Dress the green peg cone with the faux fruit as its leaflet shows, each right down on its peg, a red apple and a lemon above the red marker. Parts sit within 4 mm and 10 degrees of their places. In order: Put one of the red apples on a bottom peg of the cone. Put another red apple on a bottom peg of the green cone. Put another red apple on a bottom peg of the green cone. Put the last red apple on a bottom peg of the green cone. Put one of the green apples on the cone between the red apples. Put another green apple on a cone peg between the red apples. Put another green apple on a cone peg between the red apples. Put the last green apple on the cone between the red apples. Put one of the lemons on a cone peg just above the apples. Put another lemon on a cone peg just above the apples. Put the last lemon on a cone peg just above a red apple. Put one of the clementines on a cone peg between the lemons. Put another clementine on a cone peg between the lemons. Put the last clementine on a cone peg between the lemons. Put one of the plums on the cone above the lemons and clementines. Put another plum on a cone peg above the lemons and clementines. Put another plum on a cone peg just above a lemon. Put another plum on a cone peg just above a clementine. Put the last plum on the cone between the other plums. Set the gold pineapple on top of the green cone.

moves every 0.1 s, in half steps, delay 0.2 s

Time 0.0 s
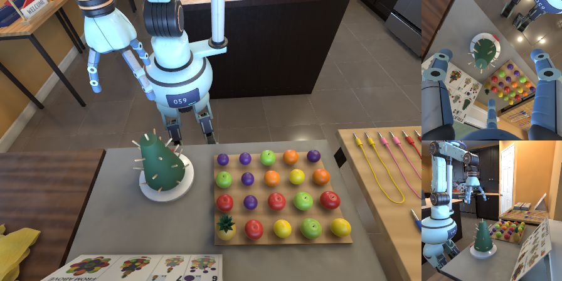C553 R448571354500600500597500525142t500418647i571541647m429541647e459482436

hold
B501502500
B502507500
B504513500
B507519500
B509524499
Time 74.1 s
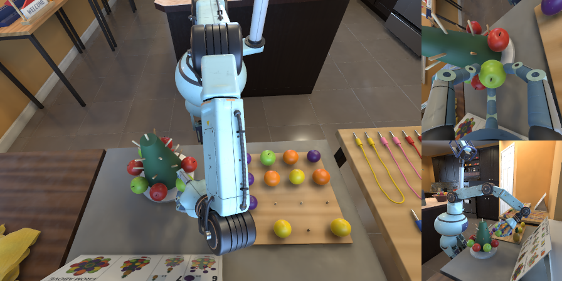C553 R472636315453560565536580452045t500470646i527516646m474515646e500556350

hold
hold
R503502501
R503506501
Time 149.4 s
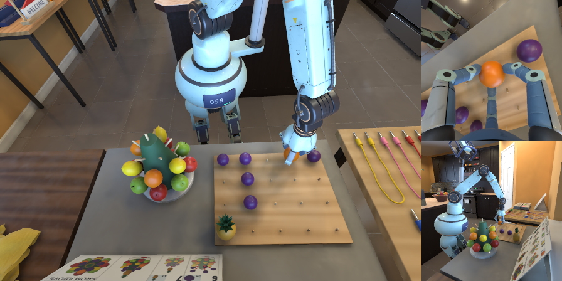C553 R559647348504599512549508413044t500471646i526515646m474515646e530513381

R429462506494488520500i483490493m515491494
R416462509491488524500t500513496
R409464509491488524500
R406466508491488524500
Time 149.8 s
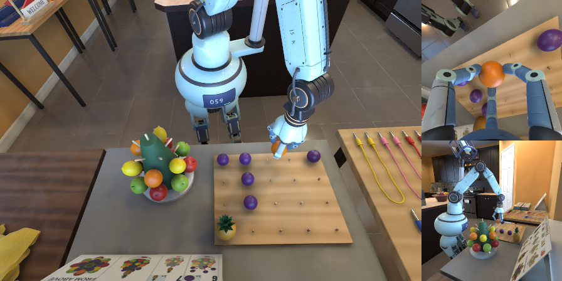C553 R544639349490599507555511417044t500471646i526515646m474515646e524505387

R406468508491490527500i484490493
R406468508491490527500t500512496m514492494
R405470509491490524500i485490494m513492495
R402470508491490524500t500511496
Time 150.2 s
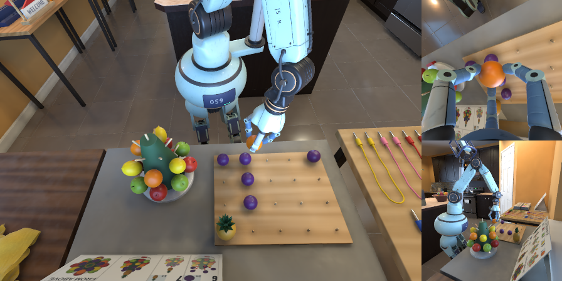C553 R523631350472596498559516421044t500471646i526515646m474515646e518498393

R404472507490490525500
R405474506490488525500i486491494
R404474507490488525500
R403476506491488527500i485491494
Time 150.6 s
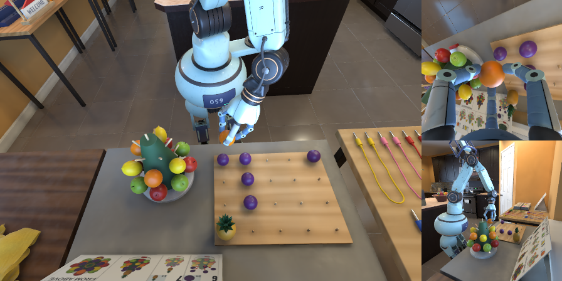C553 R501625351457589488562520424044t500470646i526515646m474515646e511494398

R406480504492490526500t500512496i485490494
R414488501494490525500
R426496498496492521500
R446506493497494514500
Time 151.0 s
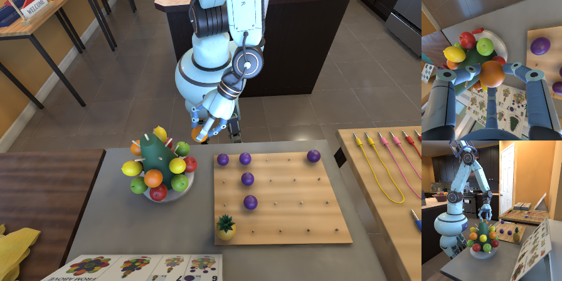C553 R482621352444581480564526428044t500470646i526515646m474515646e508492401

R465514489
R481514493
R495504499499500503500
R501500502
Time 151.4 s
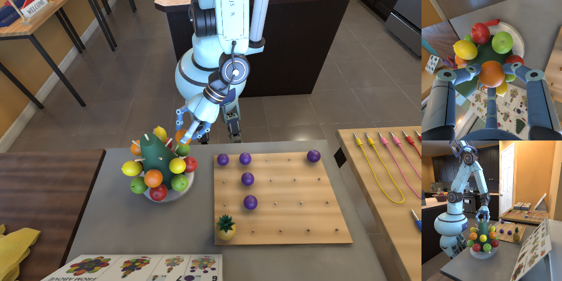C553 R471622350439576477564530429044t500470646i526515646m474515646e505494396

hold
hold
R498504497
R495508496
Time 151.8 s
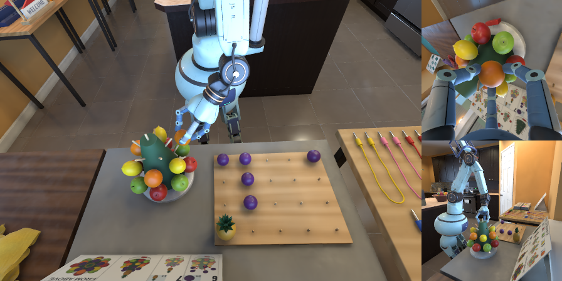C553 R472622350438575476564530429044t500470646i526515646m474515646e505494396

R495510496
R495510496
R495508496
R493508497
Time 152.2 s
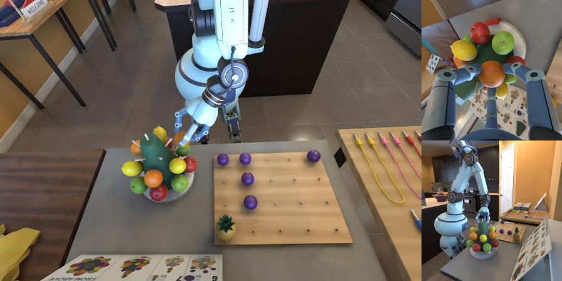C553 R471624349438575476564530429044t500470646i526515646m474515646e505496393

R493508497
R492508495
R492506495
R493508497
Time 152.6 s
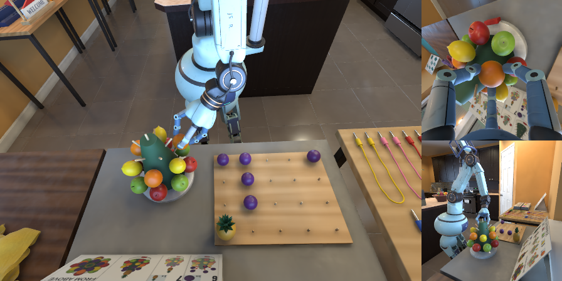C553 R469626348438575476564531429044t500470646i526515646m474515646e505497391

R495508496
R494508494
R492508495
R493508497
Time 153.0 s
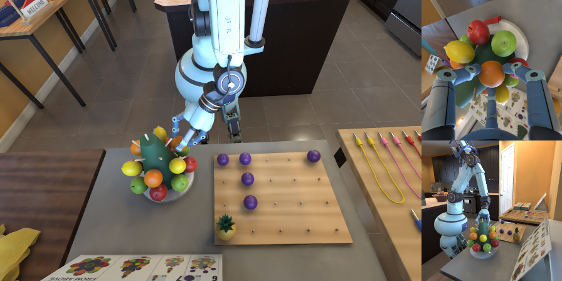C553 R468628347438575476564531429044t500470646i526515646m474515646e504498389

R493506497
hold
hold
R499500498
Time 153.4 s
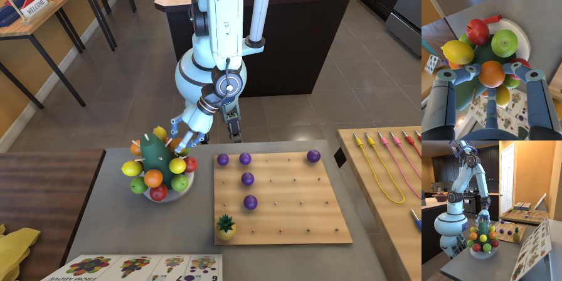C553 R467629347438575476564530429044t500470646i526515646m474515646e504499388

hold
hold
Rm512491496
R500500500
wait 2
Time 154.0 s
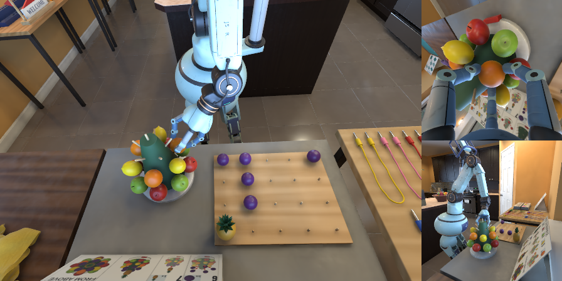C553 R467629347438575476564530429044t500470646i527515646m475515646e504499388

hold
Rt500510497i487491495m510493496
Rt500504498i495496498m504497498
Rt500499500i501500500m499500500
Rt500497500i502501500m498501500
Rt500496500i504502500m496502500
Rt500494500i505503500m494504500
Rt500496500m495503500
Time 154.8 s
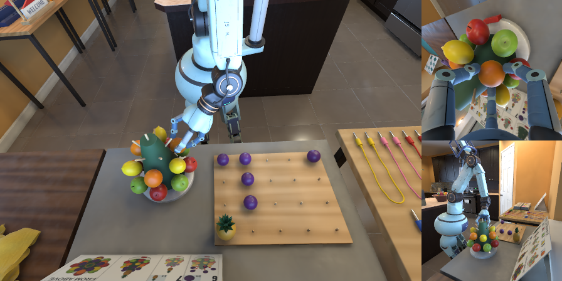C553 R467629347438575476564530429048t500468646i528516647m473515646e504499388

Ri502502500m498502500
hold
R509490504
R520476506
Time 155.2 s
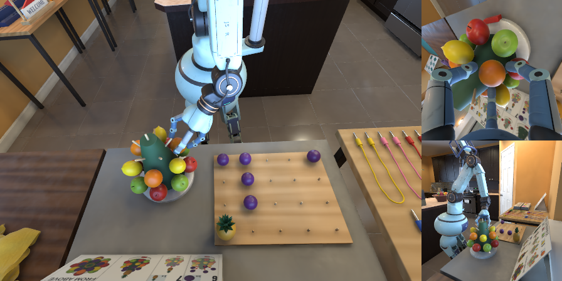C553 R467629347438575476564530429059t500463646i533518647m468519647e504499388

R531472509501502497500
R541476510500502493500
R556486508499504487500
R572500507497506480500
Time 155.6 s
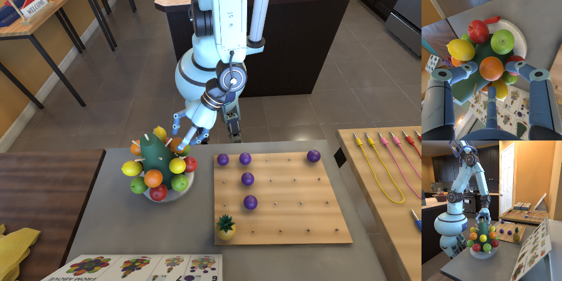C553 R472624349439576477564529429059t500463646i533519647m468519647e506495395

R583512505497508476500
R590518506498508473500
R592522505500508474500
R593526502500508474500
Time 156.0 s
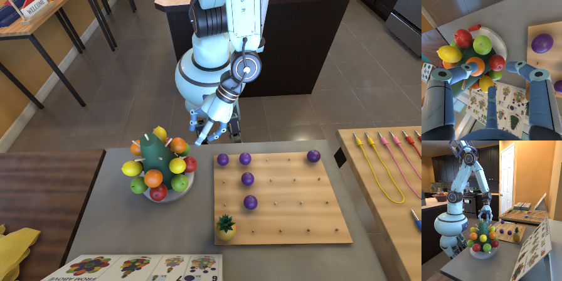C553 R489625350450584478564518425059t500463646i533519647m468519647e509493399

R590530501499508472500
R588534502499506472500
R580534500499506475500
R569534498500508477500
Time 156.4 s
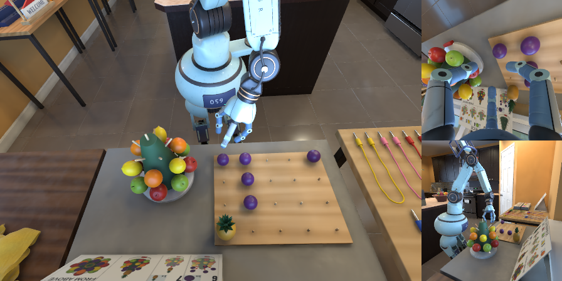C553 R510631351466592480562506422059t500463646i533519647m468519647e515495397

R550534498500508481500
R528532497499504487500
R512520497500502493500
hold
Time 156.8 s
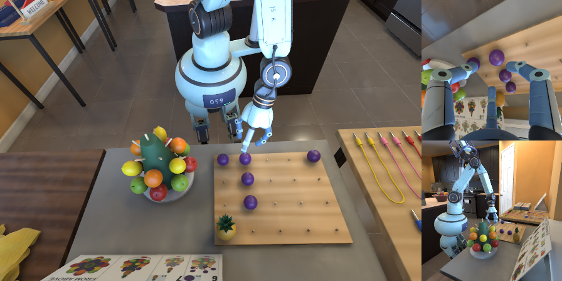C553 R523637351478595481558497419059t500463646i533519647m468519647e518498393

hold
R495520496t500503500i497498500m502498500
R491540494t500505499i493496498m507496498
R489550490t500502500i498499500m502499500
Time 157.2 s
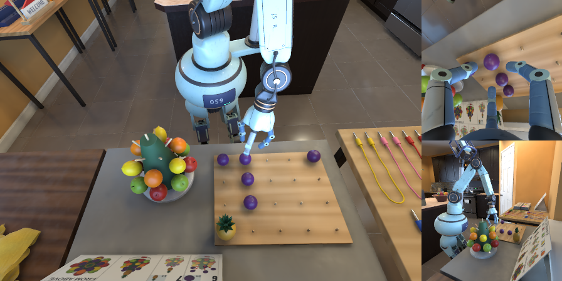C553 R524640350480596481557495418059t500463646i533519647m468519647e520501390

R489550490t500507499i491495498m509495498
R491540494t500499501i502501501m498501501
R495528496i502501501
R498514497
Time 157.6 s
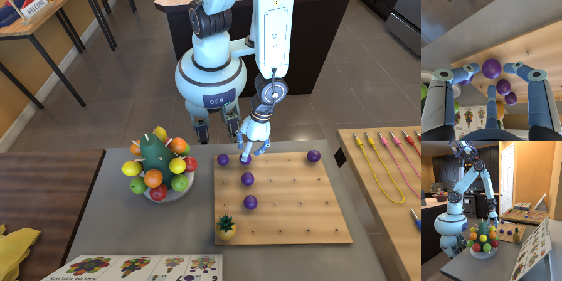C553 R522651348480596481557496418045t500469646i526515646m474515645e522509382

R499504498
hold
hold
Rt500506500i495497500m504497500
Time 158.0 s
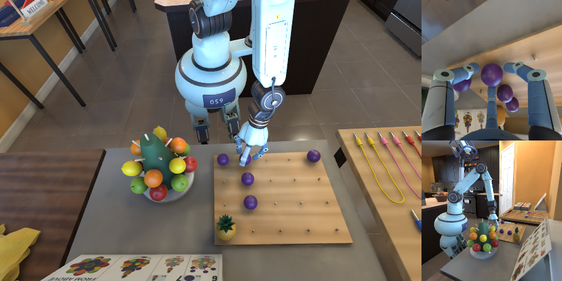C553 R521654348480596481557495418052t500466647i529517647m470517647e523510380

hold
Rt500506500m504498500
Rt500505500i496497500m504498500
Ri497498500m504498500
Rt500503499i496498499m504498499
